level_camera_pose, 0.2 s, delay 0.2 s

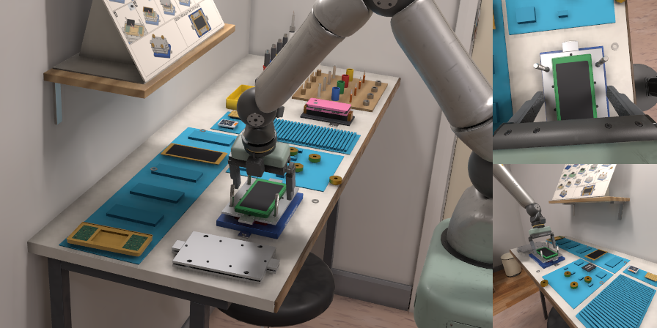R 76 785 1530, 12 94 33, 94 0 -34, 107. Camera 839, 2 43 90, 100 -5 0
R519696633512594533594500466107

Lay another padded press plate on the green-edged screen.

R517685627517595527583501444107
